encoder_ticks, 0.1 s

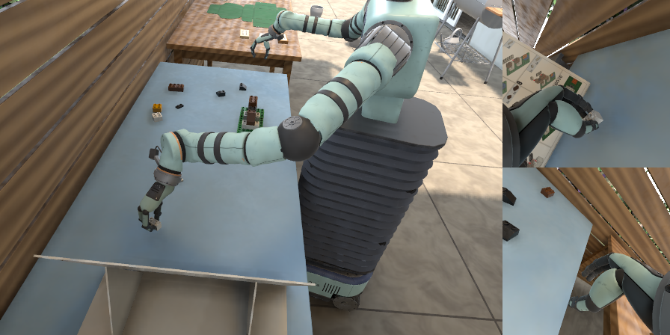R joints 16 57 -7 87 71 -64 24, 511 -461 833, 0 0 -100, 100 3 0, 42, tips 13 12 105, 18 66 106, 4 67 105. L joints 35 66 -42 69 61 -85 124, 483 589 792, 1 1 -100, -17 -99 -1, 10, tips 13 -28 104, 19 -50 105, 3 -51 105. Torso joints 260. Base. Camera 143 1051 1448, 17 -74 -65, -95 -29 9
2234,2697,1964,3043,2858,1319,2317,42,13,12,105,18,66,106,4,67,105,2441,2798,1565,2837,2738,1078,3456,10,13,-28,104,19,-50,105,3,-51,105,260,0,0,2048

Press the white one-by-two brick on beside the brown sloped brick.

2235,2697,1964,3042,2858,1318,2317,42,13,11,104,18,66,106,4,67,105,2404,2834,1566,2968,2729,1078,3449,0,16,-53,93,17,-33,98,4,-42,101,260,0,0,2048
